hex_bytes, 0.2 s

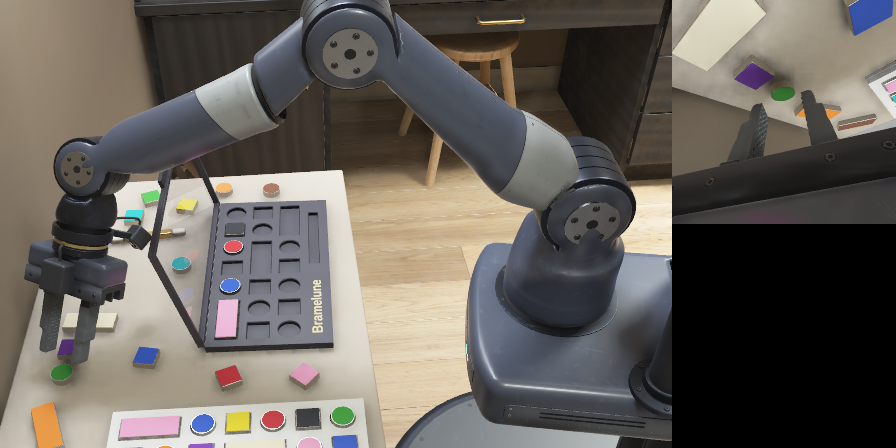R -335 741 662, -21 85 -48, 91 0 -41, 37. Base. Camera 781, -1 64 77, 100 1 0

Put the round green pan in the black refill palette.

8057F28BA7A2807775AA6800800800
